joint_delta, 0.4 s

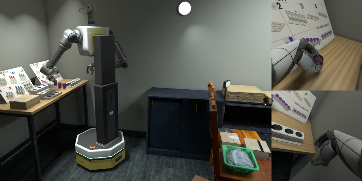R joints -17 33 -27 124 -12 -54 45, 446 -293 110, 21 0 -98, 98 -1 21, 53, tips 13 16 134, 26 85 135, 7 85 135, -11 44 71. L joints 21 32 -50 91 26 -32 60, 617 97 56, -2 -54 -84, -100 8 -3, 32, tips 15 -27 134, 26 -76 135, 6 -75 135, -11 -45 62. Torso joints 880. Base. Camera -1585 1520 665, 56 -78 -28, -81 -59 1

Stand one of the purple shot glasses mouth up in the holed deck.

R500500500500500500500501t500501499i500500500r500500500 L510495504605458393556485t501476493i498515496m500510497r499498498 B500500500
